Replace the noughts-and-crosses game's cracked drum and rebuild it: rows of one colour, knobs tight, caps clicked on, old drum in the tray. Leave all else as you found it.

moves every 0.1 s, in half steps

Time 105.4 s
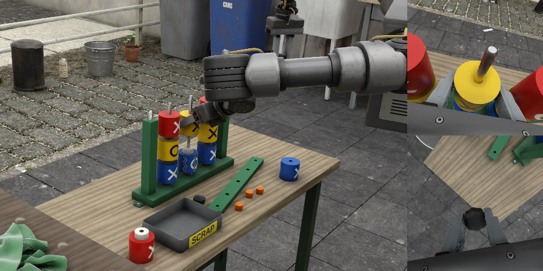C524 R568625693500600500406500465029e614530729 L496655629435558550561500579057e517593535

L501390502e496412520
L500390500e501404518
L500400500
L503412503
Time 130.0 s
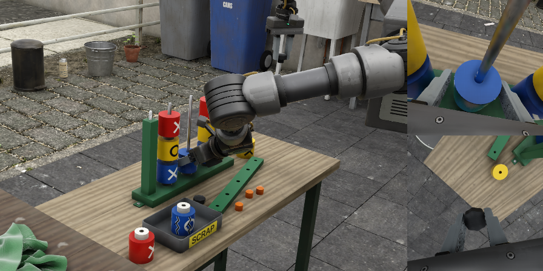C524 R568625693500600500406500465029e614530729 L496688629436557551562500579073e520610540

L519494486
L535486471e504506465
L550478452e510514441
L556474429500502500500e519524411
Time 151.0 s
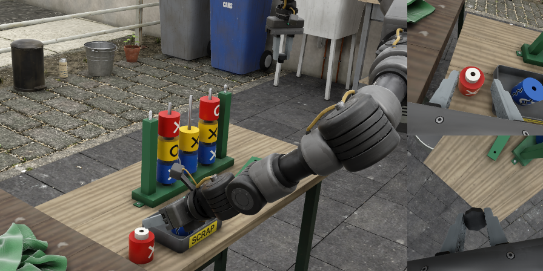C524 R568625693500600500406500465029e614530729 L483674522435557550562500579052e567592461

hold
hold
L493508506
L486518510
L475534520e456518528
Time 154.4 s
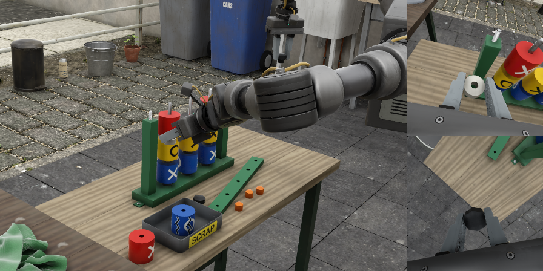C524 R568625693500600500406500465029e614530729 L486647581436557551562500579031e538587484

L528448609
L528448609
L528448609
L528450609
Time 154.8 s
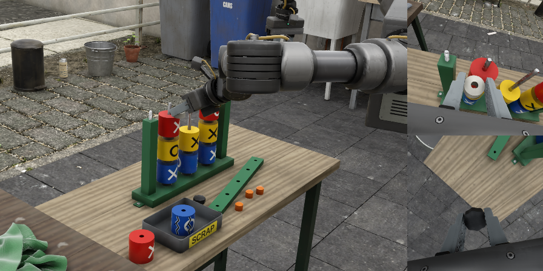C524 R568625693500600500406500465029e614530729 L491638602436557551562500579031e525577505

L528454609e460426647
L528462609e473432648
L526472601e485444638
L518490576
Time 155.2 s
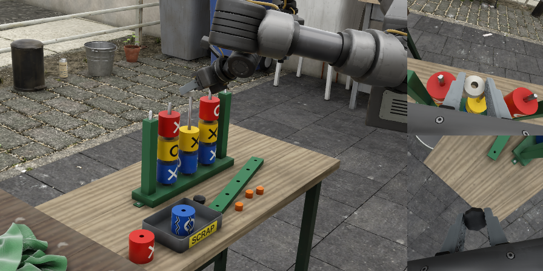C524 R568625693500600500406500465029e614530729 L496630622436557551562500579031e519565531

L512504547
L506510519
hold
hold
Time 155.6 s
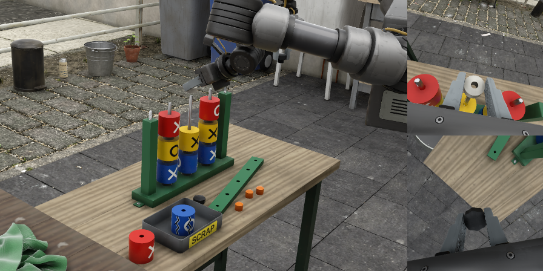C524 R568625693500600500406500465029e614530729 L497631628436557550562500579031e519564540

hold
hold
L500502500
L499506498
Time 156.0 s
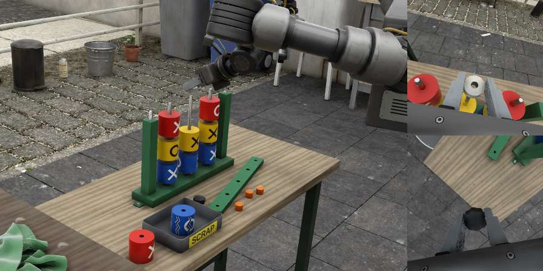C524 R568625693500600500406500465029e614530729 L497631628436557551562500579031e519565540

L499512498
L500516500
L500518500
L502520499
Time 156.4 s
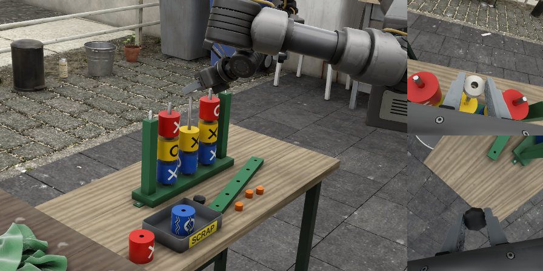C524 R568625693500600500406500465029e614530729 L497633628436557550562500579031e518567539

L502532499
L502548499
L500568500
L500584500e496568493
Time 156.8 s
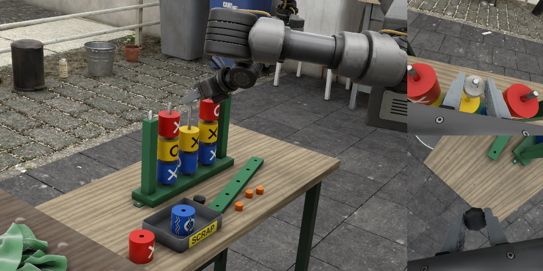C524 R568625693500600500406500465029e614530729 L497642628436558550562500579031e517575539

L500588500
L500580500
L500554500
L501532498
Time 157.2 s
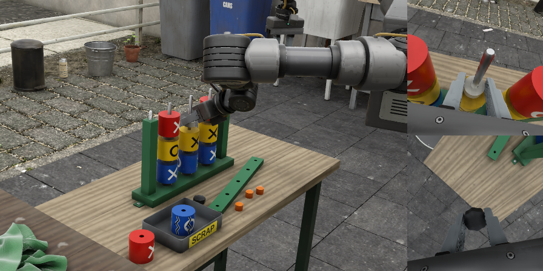C524 R568625693500600500406500465029e614530729 L497657628436558550561500579031e516587538

L502514499
L502508499
hold
L500502500
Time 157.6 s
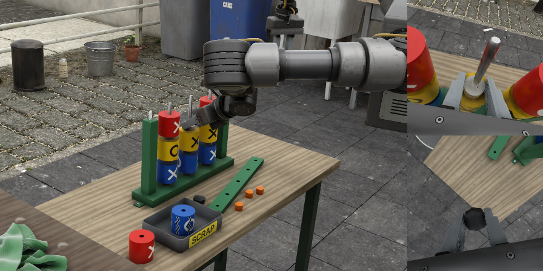C524 R568625693500600500406500465029e614530729 L497659628436557551562500579031e517589537

hold
hold
L500500500500500500521
hold
hold
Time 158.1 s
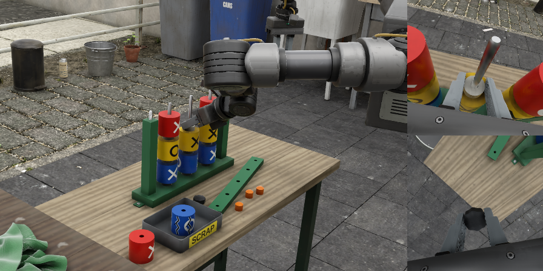C524 R568625693500600500406500465029e614530729 L497659628436557551562500579038e517589537

hold
hold
hold
L504498499
L512494490
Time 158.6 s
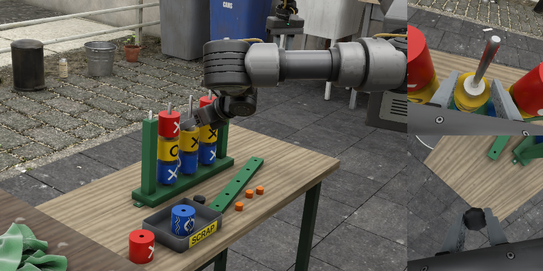C524 R568625693500600500406500465029e614530729 L498659628436557551562500579052e517589537

L525490480
L541484463
L550482450
L540490425
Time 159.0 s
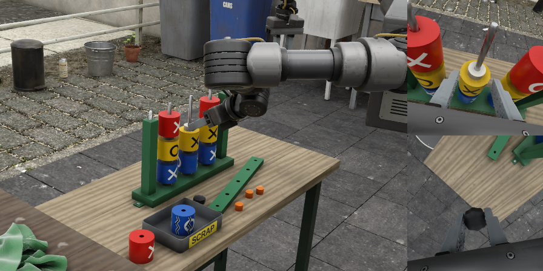C524 R568625693500600500406500465029e614530729 L505656621436557551562500579052e517588533

L523504403
L502518389
L488524383500500500521e567564326
L477526382e581554336
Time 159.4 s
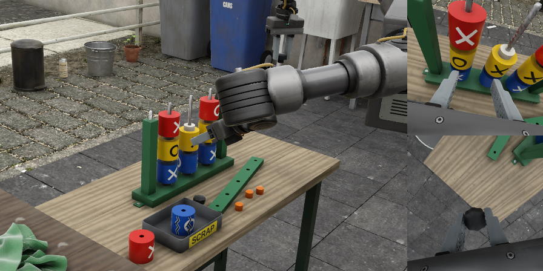C524 R568625693500600500406500465029e614530729 L506660600436558550561500579052e525596507

L474526385e585536358
L471528388e583518379
L469530388e577500400
L467532389
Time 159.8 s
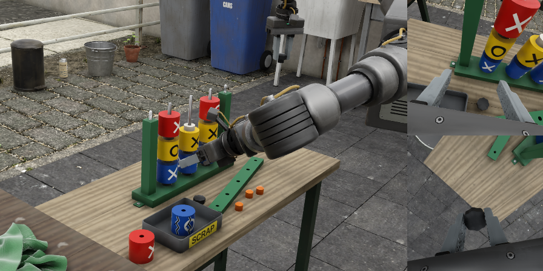C524 R568625693500600500406500465029e614530729 L500665578436558550562500579073e540600483

L466534387
L465536389
L465534389
L465536389
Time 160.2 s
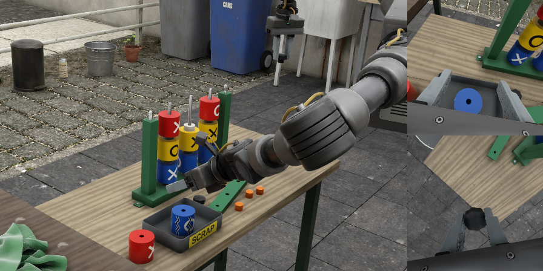C524 R568625693500600500406500465029e614530729 L494672557436557551562500579073e553598471

L465534389
L464536392
L462536392
L462538394
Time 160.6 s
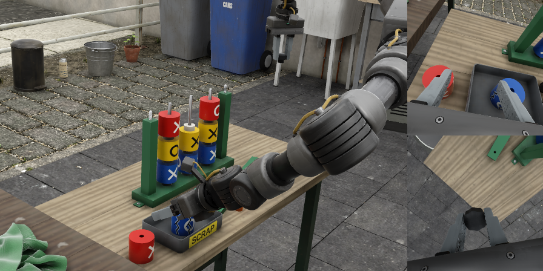C524 R568625693500600500406500465029e614530729 L487679536436557551562500579073e560596465

L465536402
L470532426
L477524451
L487514479
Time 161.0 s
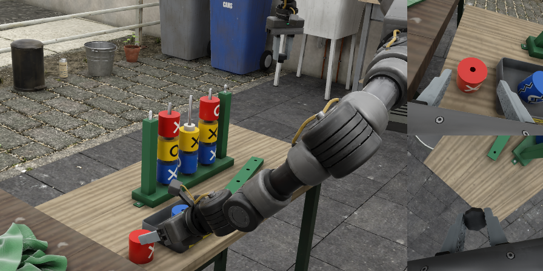C524 R568625693500600500406500465029e614530729 L482685523436557551562500579073e562597464

hold
hold
hold
hold
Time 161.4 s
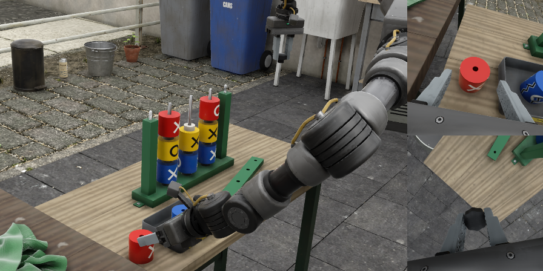C524 R568625693500600500406500465029e614530729 L482685523436557551562500579073e561597465

L495508506e488498508
L487518512
L475532520
L468546526
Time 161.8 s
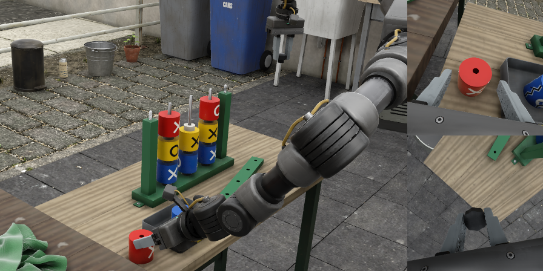C524 R568625693500600500406500465029e614530729 L479689525436557551562500579073e557599468

L467550529
L470544526
L478530517
L488518510500498500472
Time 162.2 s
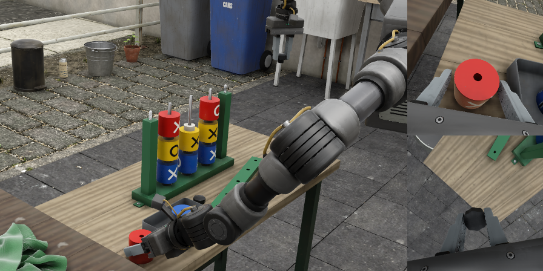C524 R568625693500600500406500465029e614530729 L473697529436558551562500579073e550606474

L493506504
L497502503
hold
hold
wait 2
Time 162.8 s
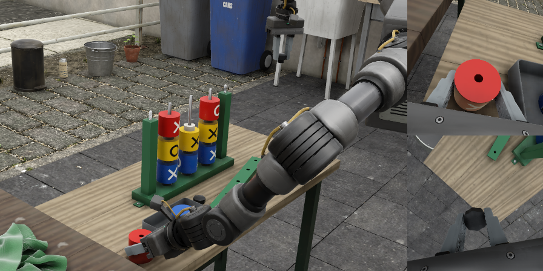C524 R568625693500600500406500465029e614530729 L473697530435557550561500579057e550607476

L500486500
L501468504
L506438519
L516416539
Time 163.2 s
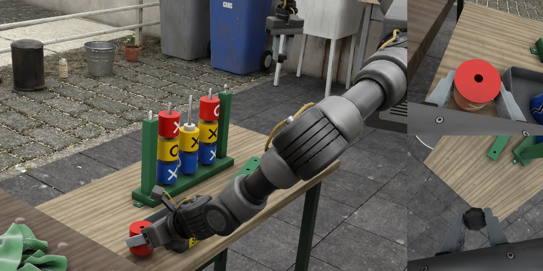C524 R568625693500600500406500465029e614530729 L473690532435557550561500579057e551603473

L524406560
L530408572
L531416583
L531420585
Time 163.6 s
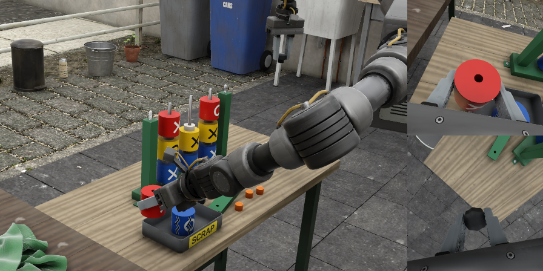C524 R568625693500600500406500465029e614530729 L479673546435558550561500579057e554596469

L532422586e486476508
L534422588
L536424592
L535428590
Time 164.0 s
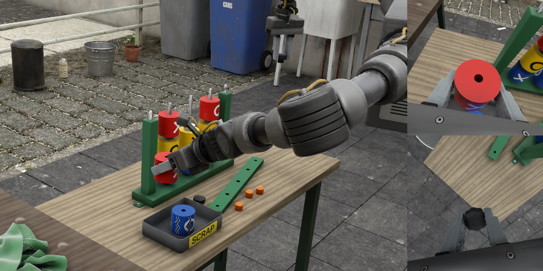C524 R568625693500600500406500465029e614530729 L485659562435557550561500579057e551592472

L534428592
L533430590
L532430595e437466562
L532432593e431450577
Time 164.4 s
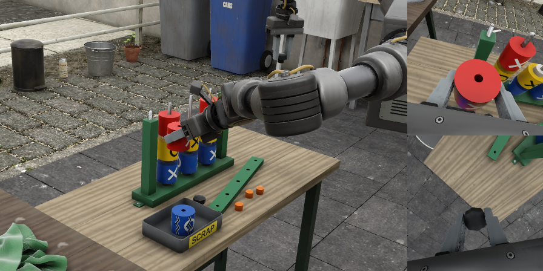C524 R568625693500600500406500465029e614530729 L491646580435557550561500579057e542588480

L531432597
L528434596498500501500
L527438598
L524440601
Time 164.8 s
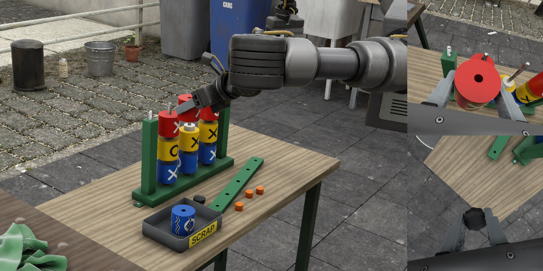C524 R568625693500600500406500465029e614530729 L496634598435557550562500579057e528576500

L519446607500500500500e456410649
L512454609e471420648
L501470610e481446639
L496486606e486472623
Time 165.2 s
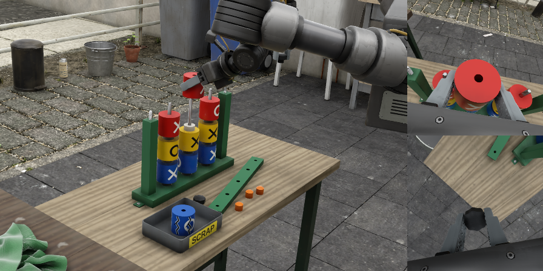C524 R568625693500600500406500465029e614530729 L498626619435558550561501579057e521561528

L492504579e492494584
L494512552
L498512521
hold
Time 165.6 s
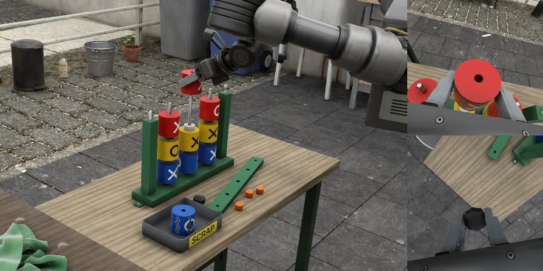C524 R568625693500600500406500465029e614530729 L496628629435558550561500579057e519561540

hold
hold
hold
L500502500
L500506500
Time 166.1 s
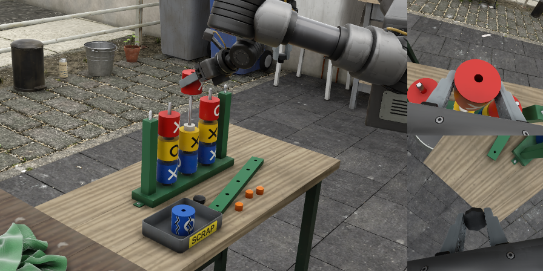C524 R568625693500600500406500465029e614530729 L497628629435557550562500579057e519561540

L499512498
L499514498
L500518500
L500524500
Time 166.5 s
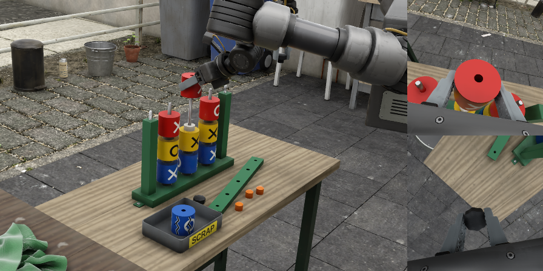C524 R568625693500600500406500465029e614530729 L496631629435557550561500579057e519564540

L502538499
L502554499
L500576500
L500586500e493576492
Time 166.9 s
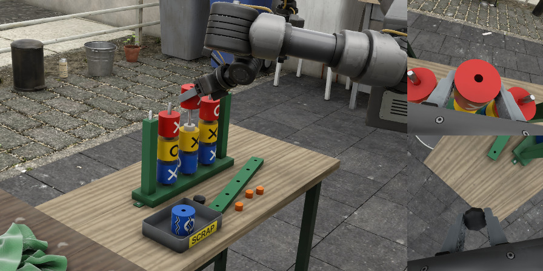C524 R568625693500600500406500465029e614530729 L497640629435558550561501579057e517572540

L499576498e493562492
L501554498
L502528499
L502512499
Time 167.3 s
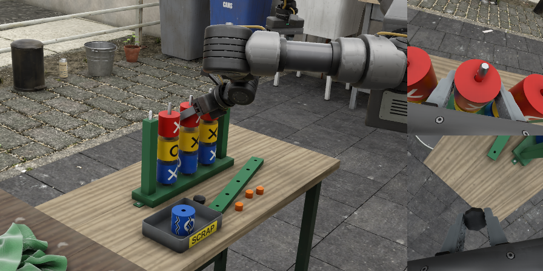C524 R568625693500600500406500465029e614530729 L496652628435557550561500579057e516582539

L500504500
hold
L500500500
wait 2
L500500500500500500516
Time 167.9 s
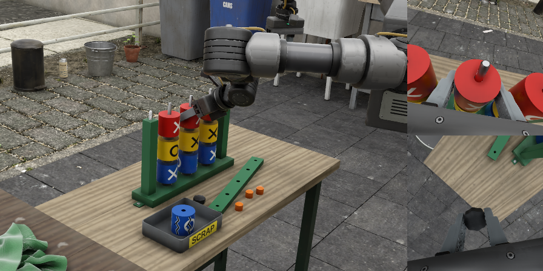C524 R568625693500600500406500465029e614530729 L496653629435557550561500579057e516582539

hold
hold
hold
L507498496
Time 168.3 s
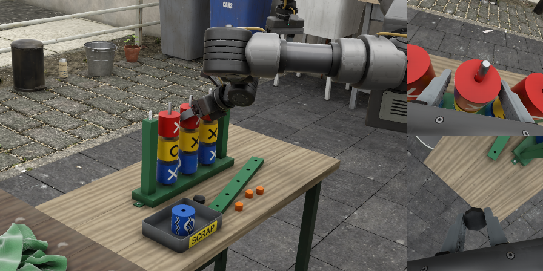C524 R568625693500600500406500465029e614530729 L496653629435557550561500579073e516583539

L521492486
L540488472499500498500
L558484456497498497500
L566494455493494490500e502444556
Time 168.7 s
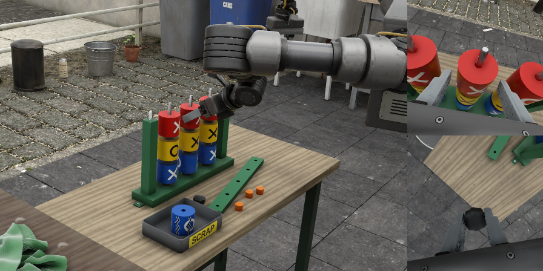C524 R568625693500600500406500465029e614530729 L503651624436558550561500579073e517580538

L563510465487488483500e508432598
L554528478482480474500e513442621
L544542487479476471500e519458620
L539548492479470471500e527458619
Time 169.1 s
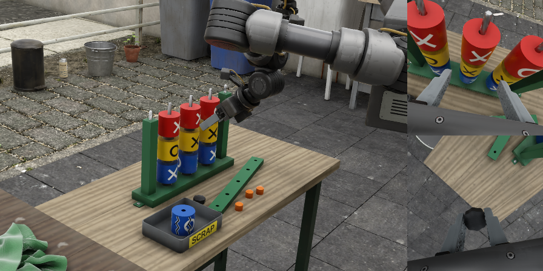C524 R568625693500600500406500465029e614530729 L514655619441571538553499585073e518570556

L538552493481464470500e527472607
L537552497485458469489e524494589
L535554500488450466500e521510571
L536556502490442465500e521506565
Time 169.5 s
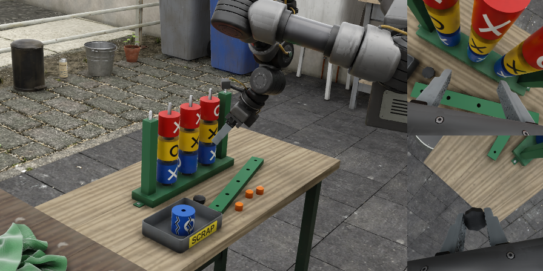C524 R568625693500600500406500465029e614530729 L521665618450585515529500596072e523568574

L534554502494434466500e518516555
L535554504498426465500e512528540
L535554506504416465500
L536554508509410466500
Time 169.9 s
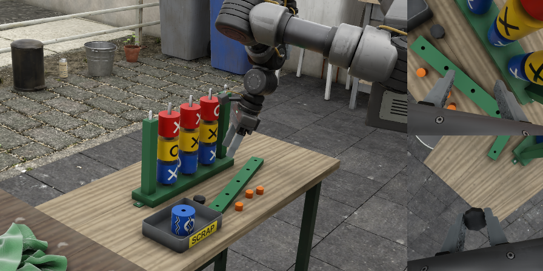C524 R568625693500600500406500465029e614530729 L527675619469595494482500598062e525573582

L536554508513402467500
L534552511518398470500
L533552513524394474500
L529548512522410481500
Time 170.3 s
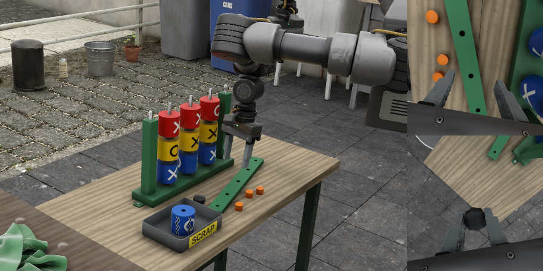C524 R568625693500600500406500465029e614530729 L534685622493600493425500566062e522586577

L520544511516436489500e491550469
L512530507509464495500
L507516504506484498500
hold
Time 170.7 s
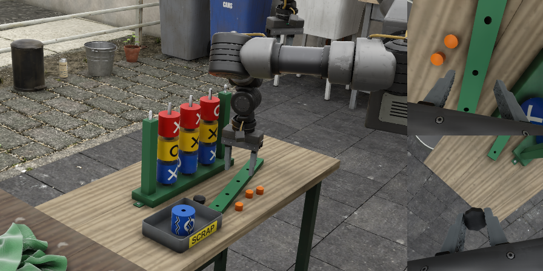C524 R568625693500600500406500465029e614530729 L537692623500600500408500539062e521593573

L500500500
hold
hold
hold
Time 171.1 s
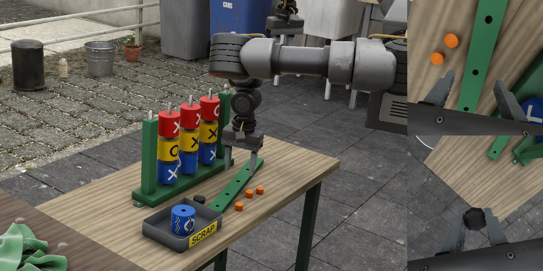C524 R568625693500600500406500465029e614530729 L537692623500600500408500539062e521593572

L500512500
L500526500
L500546500
L500554500
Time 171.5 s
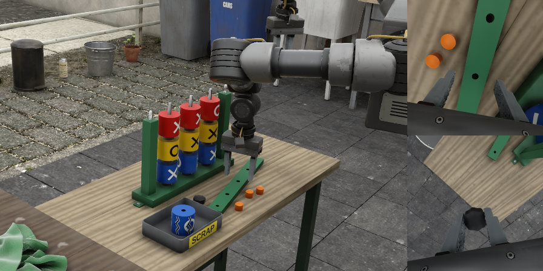C524 R568625693500600500406500465029e614530729 L537698623500600500408500539062e521597573

L500546500
L500528500500500500466
L500512500
L502506499
